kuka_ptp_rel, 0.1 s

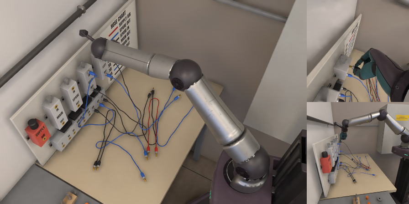R joints 25 54 8 49 131 -63 -70, 692 -364 313, 34 -11 -93, -30 -95 1, 2, tips 15 33 125, 16 56 126, 7 44 64, -10 43 57, -22 41 52. Torso joints 790. Base. Camera 245 507 1280, 16 -57 -80, -96 -27 0

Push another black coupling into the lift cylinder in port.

PTP_REL {A1 -0.19, A2 0.42, A3 -0.09, A4 -0.74, A5 0.05, A6 -0.65, A7 0.18}
GRIP(0.0)
SET_thumb({thumb_x 0.0, thumb_y 1.0, thumb_z 0.0})
